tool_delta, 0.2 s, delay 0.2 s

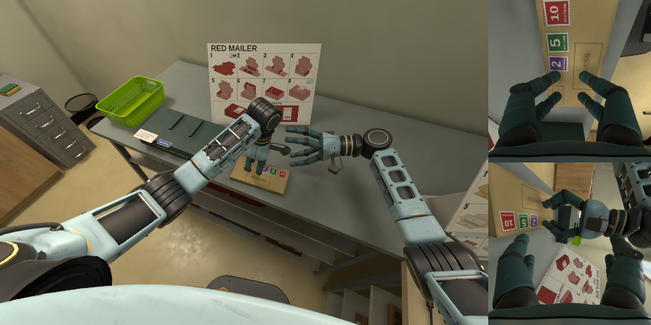R 147 466 386, -95 27 17, -28 -96 -3, 112, tips 18 -66 131, 19 66 131, -19 66 131, -19 -66 131. L 41 546 376, -4 100 0, -33 -1 -94, 25, tips 18 21 131, 19 -21 131, -19 -21 131, -19 21 131. Base. Head 10 54. Camera 1394, 0 81 58, 100 0 0

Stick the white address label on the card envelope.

R534510527501481505500t500500500i500499500m500500499r500501500 L421507448520501501499t500500500i500500500m500500500r500500500 B500500500
